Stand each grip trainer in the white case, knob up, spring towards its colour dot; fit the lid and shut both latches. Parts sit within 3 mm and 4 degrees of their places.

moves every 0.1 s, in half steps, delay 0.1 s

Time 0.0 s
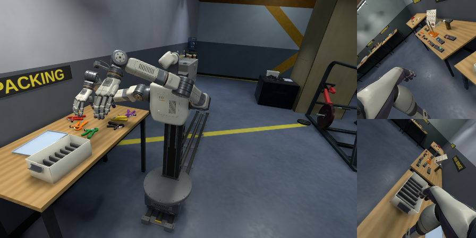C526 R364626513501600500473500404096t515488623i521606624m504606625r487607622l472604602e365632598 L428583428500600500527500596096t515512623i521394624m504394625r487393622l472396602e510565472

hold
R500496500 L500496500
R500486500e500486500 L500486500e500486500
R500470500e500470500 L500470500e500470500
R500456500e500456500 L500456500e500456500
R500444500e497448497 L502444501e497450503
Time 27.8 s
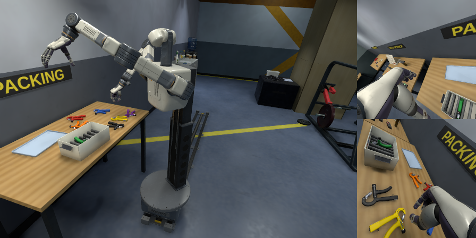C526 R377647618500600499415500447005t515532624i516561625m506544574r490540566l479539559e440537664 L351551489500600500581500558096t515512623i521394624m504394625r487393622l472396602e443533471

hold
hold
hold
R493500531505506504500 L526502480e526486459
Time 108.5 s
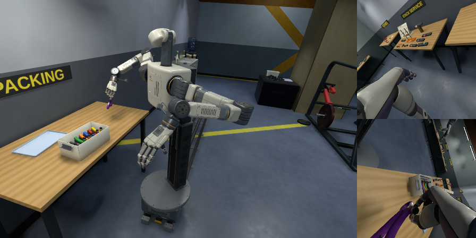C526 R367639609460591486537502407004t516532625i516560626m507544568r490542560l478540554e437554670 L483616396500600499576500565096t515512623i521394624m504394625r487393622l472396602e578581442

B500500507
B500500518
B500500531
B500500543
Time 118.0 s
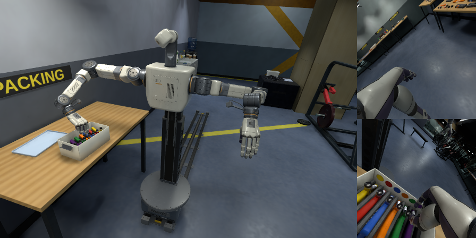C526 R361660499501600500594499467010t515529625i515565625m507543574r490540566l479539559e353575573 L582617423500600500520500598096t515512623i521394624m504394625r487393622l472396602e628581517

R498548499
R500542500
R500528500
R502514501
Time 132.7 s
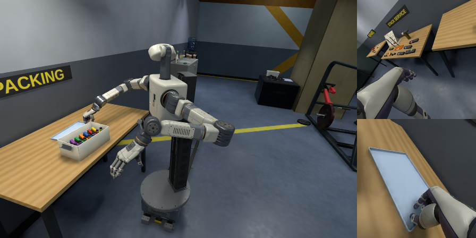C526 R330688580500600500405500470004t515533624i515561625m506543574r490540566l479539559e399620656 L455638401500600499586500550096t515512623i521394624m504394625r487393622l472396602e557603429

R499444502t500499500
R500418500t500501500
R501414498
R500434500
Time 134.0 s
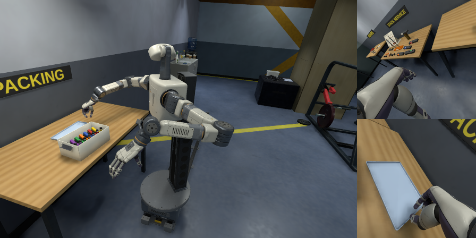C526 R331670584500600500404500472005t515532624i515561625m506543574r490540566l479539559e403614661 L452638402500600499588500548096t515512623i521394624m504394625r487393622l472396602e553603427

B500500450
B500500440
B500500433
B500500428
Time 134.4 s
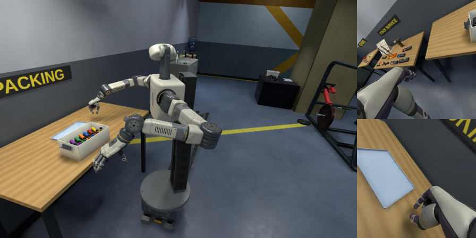C526 R338670609500600500401500488005t515532624i515561625m506543574r490540566l479539559e422614675 L429638410500600499594500534096t515512623i521394624m504394625r487393622l472396602e531603419

B500500424
B500500422
B500500424
B500500428
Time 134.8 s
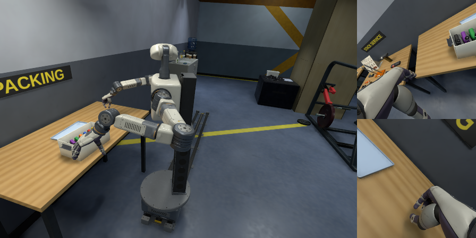C526 R355670643500600500401500510005t515532624i515561625m506543574r490540566l479539559e452614688 L399638428500600499599500512096t515512623i521394624m504394625r487393622l472396602e499603414

B500500433
B500500441
B500500451
B500500462
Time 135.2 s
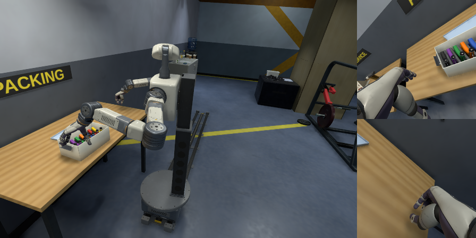C526 R374670668500600500404500529005t515532624i515561625m506543574r490540566l479539559e477614693 L377638449500600499600500493096t515512623i521394624m504394625r487393622l472396602e474603415

B500500475
B500500487
hold
hold
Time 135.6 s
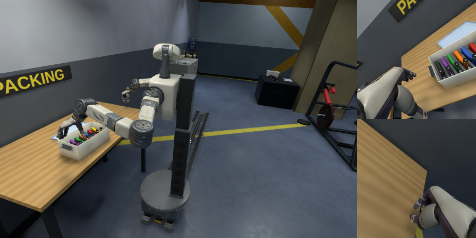C526 R382670675500600500406500535005t515532624i515561625m506543574r490540566l479539559e484614694 L371638457500600499599500487096t515512623i521394624m504394625r487393622l472396602e468603416

hold
hold
hold
L499500502
L500500508504500499500
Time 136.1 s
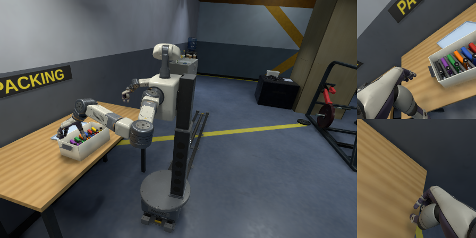C526 R382670675500600500406500535005t515532624i515561625m506543574r490540566l479539559e484614694 L371638457500600499599500487096t515512623i521394624m504394625r487393622l472396602e468603416

L497500520509500498500
L495500532515500498500
L495502546523500498500e490486499
L495500561530498498500e488482499
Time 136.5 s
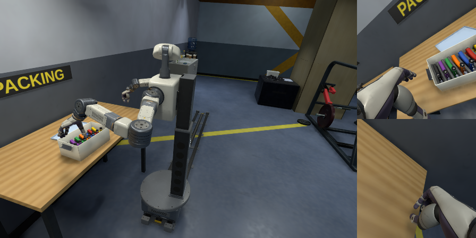C526 R382670675500600500406500535005t515532624i515561625m506543574r490540566l479539559e484614694 L370638463501600509599501487096t515512623i521394624m504394625r487393622l472396602e466602416

L496498574537498496500e482478499
L495494586544496491500e478482498
L497492595551494487500e473484499
L498490603559490483500e469484500
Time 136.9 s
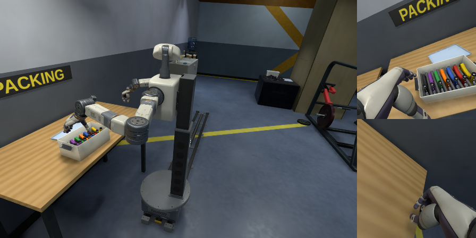C526 R382670675500600500406500535005t515532624i515561625m506543574r490540566l479539559e484614694 L369637477504595532599500489096t515512623i521394624m504394625r487393622l472396602e463599416

L499484610566486481500e466486501
Re500500500 L499478614572482474500e462486504
L498472612576480465500e461492506
L495470607580476458500e457496507
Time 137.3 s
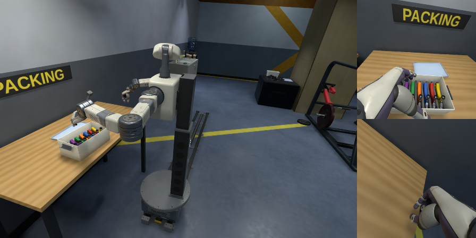C526 R382670675500600500406500535005t515532624i515561625m506543574r490540566l479539559e484614694 L369632503512565575599485497096t515512623i521394624m504394625r487393622l472396602e455595417

Re499498502 L487466598584470451500e452498507
L480468588589462442500e450504509
L469476572590456432500
L460484555591452426500
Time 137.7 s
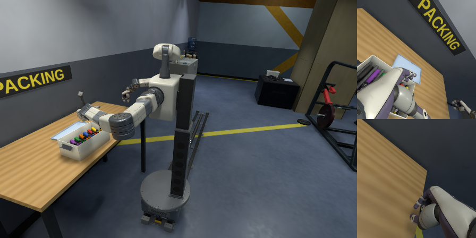C526 R382670675500600500406500535005t515532624i515561625m506543574r490540566l479539559e484613694 L365624521505509599587450500096t515512623i521394624m504394625r487393622l472396602e445596418

L449500534591446417500
L439516512596438408500
L430530489601428399500e462544516
L430536468605424398500e471550515
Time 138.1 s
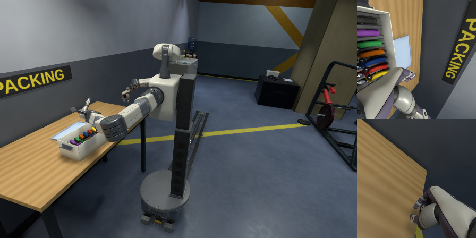C526 R382670675500600500406500535005t515532624i515561625m506543574r490540566l479539559e484613694 L352623524455459579547414482096t515512623i521394624m504394625r487393622l472396602e436602421

L435536451605424400500e477544514
L447528444604426409500e482534512
L462522444600428418500e485530510
L477516448598432425500
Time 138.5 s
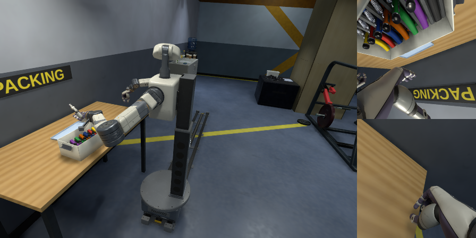C526 R382670675500600500406500535005t515532624i515561625m506543574r490540566l479539559e484613694 L339630512406470514514425436096t515512623i521394624m504394625r487393622l472396602e432610424

L488510453598434432500
L501508459594436439500
L513506468590438444500e492516508
L523504477585440447500e492516506
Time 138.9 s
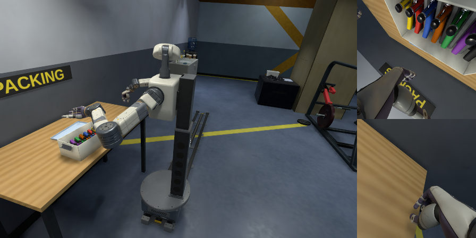C526 R382670675500600500406500535005t515532624i515561625m506543574r490540566l479539559e484613694 L339633502407519468525469408096t515512623i521394624m504394625r487393622l472396602e430612425

L530504483582442450500e494516507
L536502491577444453500
L540500497572446456500
L546498500566448458500
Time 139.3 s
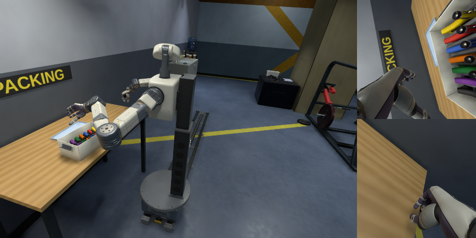C526 R382670675500600500406500535005t515532624i515561625m506543574r490540566l479539559e484613694 L345636499432561459552501415096t515512623i521394624m504394625r487393622l472396602e429614426

L546498505559450460500e492514508
L548496505554452461500e494516507
L546496507548456463500e494514507
L544494506540460468500e495508505
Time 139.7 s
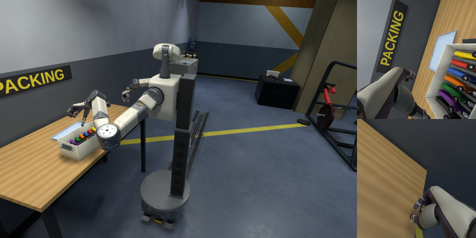C526 R382670675500600500406500535005t515532624i515561625m506543574r490540566l479539559e484613694 L356636500464589472579513440096t515512623i521394624m504394625r487393622l472396602e428616427

L542492505535464470500e494508507
L538492504530468473500e497508503
L534492503525472476500e497506503
L530494504520476481500e497506503
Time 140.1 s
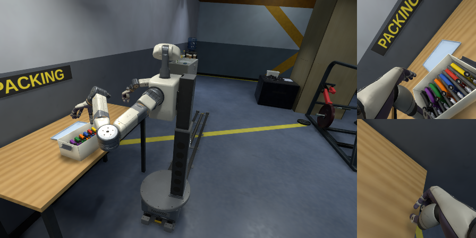C526 R382670675500600500406500535005t515532624i515561625m506543574r490540566l479539559e484613694 L366635502489599490593507465096t515512623i521394624m504394625r487393622l472396602e428618428

L524494503517480484500e499506502
L520496502512484487500
L515496500509488490500
L508498500506492493500
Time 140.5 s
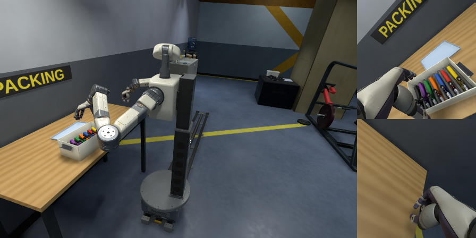C526 R382670675500600500406500535005t515532624i515561625m506543574r490540566l479539559e484613694 L370634503499600499597501477096t515512623i521394624m504394625r487393622l472396602e428619428

hold
L500500500
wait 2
Lt501500500i500499500
Lt524485503i501491496m500495499r500499500
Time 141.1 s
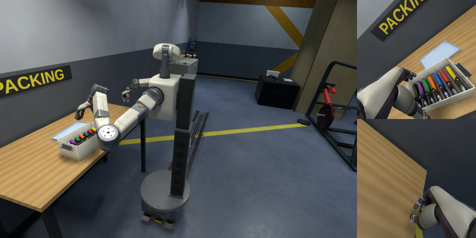C526 R382670675500600500406500535005t515532624i515561625m506543574r490540566l479539559e484613694 L371634503500600500598500478096t515512623i521394624m504394625r487393622l472396602e428619428

Lt552455494i503480490m500483497r499490497l499497498
Lt557426475i505465476m500470490r498479491l496495496
Lt528412457i505469475m500463481r496475486l491488490
Lt493427458i503483484m500472482r496475482l489482483
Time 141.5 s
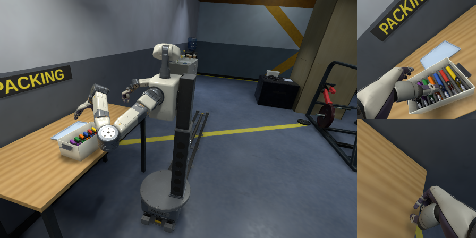C526 R382670675500600500406500535005t515532624i515561625m506543574r490540566l479539559e484613694 L371634503500600500598500478073t576456610i525367608m504369619r486377616l470394601e428619428

Li501495494m501486489r497485487
Lt485484492i500500499r499495496l497496495
Lt492498502i501506506m500515511r500505504l499498498
Lt492507510i502514513m500566521r502536519l501514510
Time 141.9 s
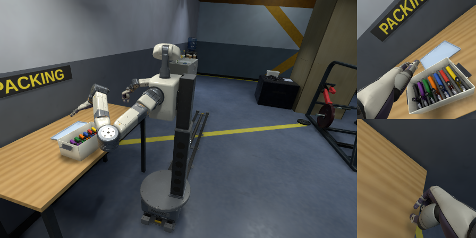C526 R382670675500600500406500535005t515532624i515561625m506543574r490540566l479539559e484613694 L371634503500600500598500478029t560400577i527359599m505352608r483361603l461381590e428619428

Lt487514515i502526520m501603490r505585506l508553513
Lt479519514m501588447r507595462l515580487
Lt479513508m502544444r505561439l514563456
Li500509504m500508470r502517452
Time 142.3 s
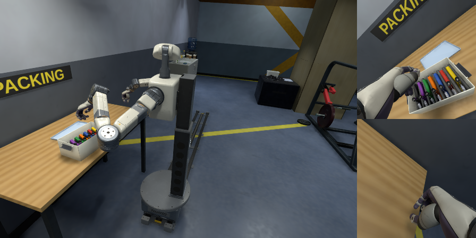C526 R382670675500600500406500535005t515532624i515561625m506543574r490540566l479539559e484613694 L371634503500600500598500478000t541415593i529383618m506459583r489459592l471452593e428619428

Lt496503501l504503477
Lt500503501m500499495r500499495
Rt501500500i500502500 Lt500503501l501500498
Rt519508499i499518501m500498508r500500502 Lt500502500l500500498
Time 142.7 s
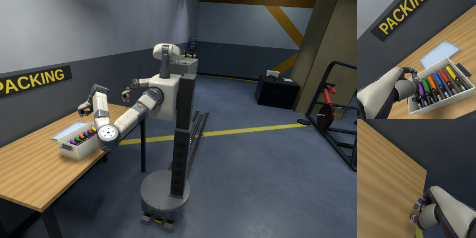C526 R382670675500600500406500535005t515532624i515561625m506543574r490540566l479539559e484613694 L371634503500600500598500478000t533421595i529390621m505460566r490462559l478464558e428619428

Rt542526489i499544497m498515536r499503524l500498508
Rt547543473i506563484m496562550r495536552l495512534 Lt500500499m500500499l500500498
Rt529553460i509557475m495605520r493588539l485551543 Ll500499499
Rt498550459i509536477m500588494r494595509l481577520
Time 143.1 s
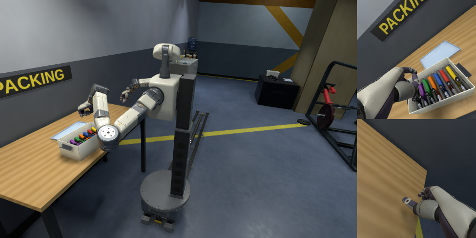C526 R382670675500600500406500535026t568573600i520625613m502603627r485577619l474552596e484613694 L371634503500600500598500478000t533422594i529390621m505460564r490462559l478463555e428619428

Rt490531473i507517486r497566480l484566493 Ll500499499
Rt494510491i504503498m503511491r500516490l492532485
Rt497499503i503494506m501491506r500499500l497509492
Rt495490513i502483514m501439518r502462518l501490507
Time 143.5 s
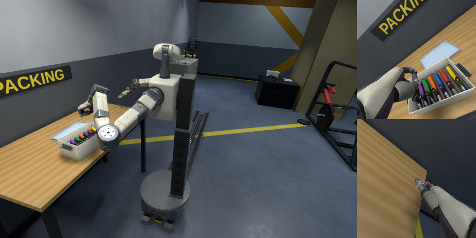C526 R382670675500600500406500535027t560602575i526640601m504648608r483637604l458617591e484613694 L371634503500600500598500478000t533422594i529390621m505460564r490462559l478463554e428619428

Rt487485516i502481514m501399489r505416501l511447512
Rt478481514i502479513m501412448r507409463l519422484
Rt480488507r505442441l517438457
Ri500491504l511475455
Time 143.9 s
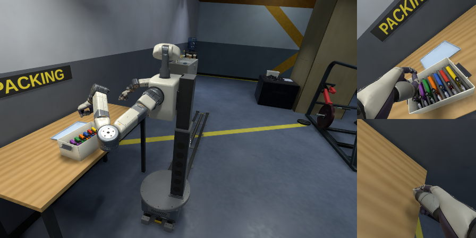C526 R382670675500600500406500535000t541584593i529616618m506541584r489542591l471547590e484613694 L371634503500600500598500478000t533422594i529390621m505460564r490462559l478462554e428619428

Rt496498500i500496502l503497480
Rt499498499m500501494r500501494l501500494
R495500495498502499500r500501496l500501497 L496500501501498498500
R486500477490504499500t500496501r500500498l501500498 L478498504508494494500
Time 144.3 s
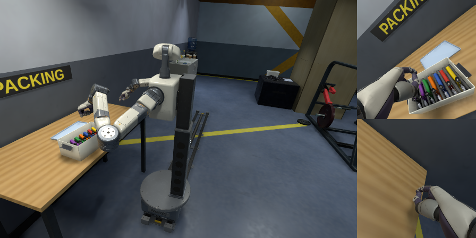C526 R382670675500600500406500535000t533580593i529610621m506541565r490537560l478537556e484613694 L371634503500600500598500479000t533422594i529390621m505460564r490462559l478462554e427619428

R471502457482508499500t499498501r500500499l500500498 L454504508515488490500
R454504435474512497500l500500499 L432518512521482485500
R443506422468514495500 L419534515524480482500
R437508414464516496500 L415544516528478481500
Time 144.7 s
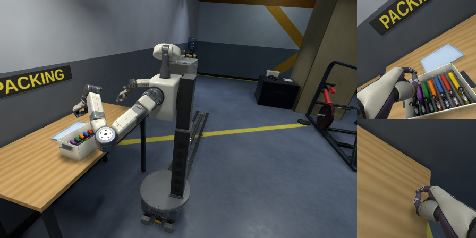C526 R374670663501599484409508541000t532578594i529610621m506541564r490537559l478537554e474619692 L360637506509599513599493488000t533422594i529390621m505460564r490462559l478462554e421625434

R437508412464516496500 L417550516528476481500
R437510412463518498500 L419552515528476481500
R437510412463518498500 L419554515528476481500
R437514414464518496500 L419556515528476481500
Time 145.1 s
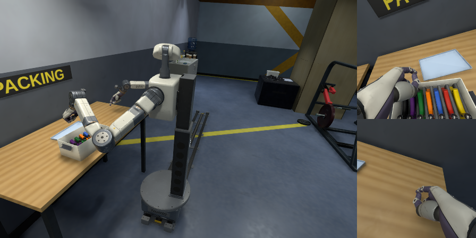C526 R362672645500592460415521548000t532578594i529610621m506541564r490537559l478537554e461627685 L344646509518592534598480501000t533422594i529390621m505460564r490462559l478462554e415633443

R436514416464516496500 L421556515528476481500
R438514418464516496500 L422558513528476483500
R438514418463516498500 L423560514528476483500
R438514418463516498500e447528450 L424560512528476483500
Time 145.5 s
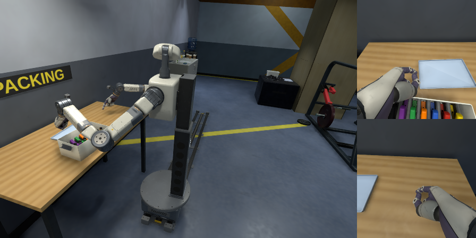C526 R350674628498579439421536550000t532578594i529610621m506541564r490537559l478537554e449635675 L329657513523581554593466511000t533422594i529390621m505460564r490462559l478462554e410639453

R437514420463516498500 L426560513528476481500
R437514422464518496500 L426562511528476481500
R437516422464518496500 L428566511528476481500
R438518425464518496500 L433570508528476483500
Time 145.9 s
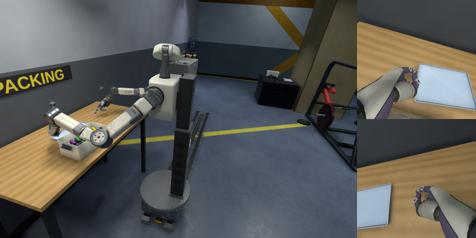C526 R339676614493564424427548548000t532578594i529610621m506541564r490537559l478537554e441638667 L316667516524568570587453516000t533422594i529390621m505460564r490462559l478462554e405642461

R437520427463516498500 L442570509526476482500
R437522427465516499500 L454562508521480485500
R442522434468516497500 L467546505515484490500
R453520445474514497500 L483526501
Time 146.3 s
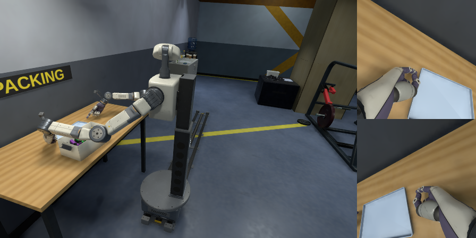C526 R326679599485545412433561542000t532578594i529610621m506541564r490537559l478537554e433644653 L306680518520553583578440519000t533422594i529390621m505460564r490462559l478462554e399642473

R467514464480510498500 L496510499502496499500
R484508481
R495502495496504501500
R500500500500502500500
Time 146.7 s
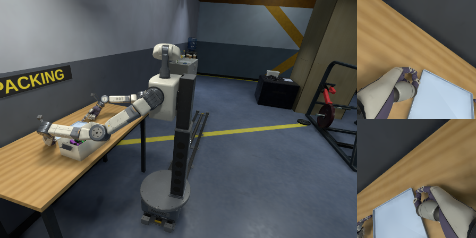C526 R321681592480534408436567538000t532578594i529610621m506541564r490537559l478537554e428646643 L305682518519550584577439520000t533422594i529390621m505460564r490462559l478462554e398642476

hold
hold
R500504492 L504504509
R500508484 L510508525
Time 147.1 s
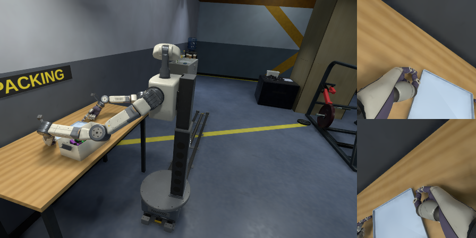C526 R321681592480534408436567539000t532578594i529610621m506541564r490537559l478537554e428646643 L305682518519551584577439520000t533422594i529390621m505460564r490462559l478462554e398642476

R499508475 L511508534
R495504474 L510504532
R495500480i499500500 L505498520
R497496487 L503494511502500499500
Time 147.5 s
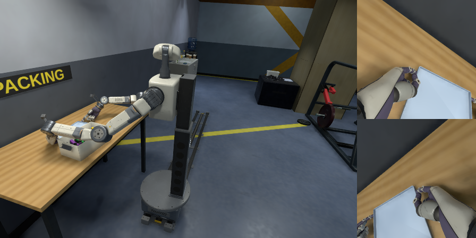C526 R320682588479535409436566540000t532578594i529611621m506541564r490537559l478537554e427646641 L306682523518551584577439521000t533422594i528387620m505460564r490462559l478462554e399645476

R501480488 L502480507i501504502
R507458490i499497501e499488518 L506458502504502499500i501505502
R512426487496498501500i500495502e505484528 L512426495506502500500
R519402483491498502500i501494502e505482533 L517402490507504498500i502507503
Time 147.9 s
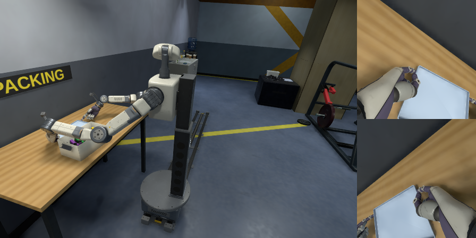C526 R321677587479535409437566540000t532578594i528614620m506541564r490537559l478537554e428645642 L307677523517550585576439520000t533422594i528385619m505460564r490462559l478462554e400644475

R525388476491500504500i501493502e505482533 L517388482509506498500i502508503
R531384469491502504500 L517384478509508498500i502509503
R537386458491504502500 L519388470509510498500i501510504
R541388449489506501500i501494502 L520388464511512499500i501510503
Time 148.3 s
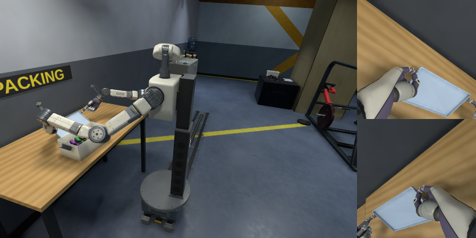C526 R326654583475530408437567539000t532578594i528612620m506541564r490537559l478537554e429641650 L310654518520546587576437516000t533422594i529388620m505460564r490462559l478462554e399639468

R547402436491506504500 L524402451511514499500
R551420423491506504500i502493503 L529418440509514496500i501509503
R555446407491504504500 L535446425509514496500i501508503
R561472394491504504500 L541472412509512496500
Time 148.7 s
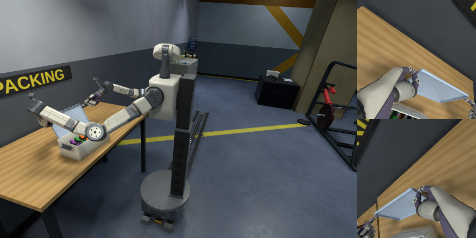C526 R335638570469525408439568540000t532578594i529613620m506541564r490537559l478537554e428641649 L315638506526541587576435508000t533422594i528389621m505460564r490462559l478462554e399633461

R566490390491502504500i501491504e499528460 L549492406509510496500i502509503
R570496391491500504500i500490504 L559498406509508498500
R575500409491498504500i500489504 L569498422509508498500
R581502427491496504500 L579500441509506498500i501509503e564516441
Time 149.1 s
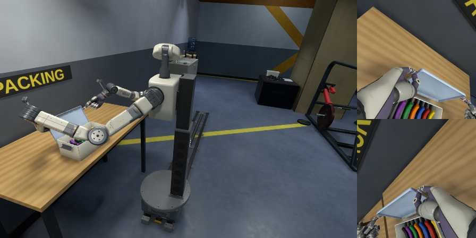C526 R348637552465521409439569539000t532578594i529612621m506541564r490537559l478537554e429647642 L326637487529537588575434503000t533422594i529389621m505460564r490462559l478462554e408634450

R577504449491496502500i500490504 L579504462509506498500
R571506460491494502500i500489504 L573508475507506498500i500510503
R569510467493494502500e528530497 L569512482507506498500
R569516467493494502500i500491503e530530498 L571516482507506496500
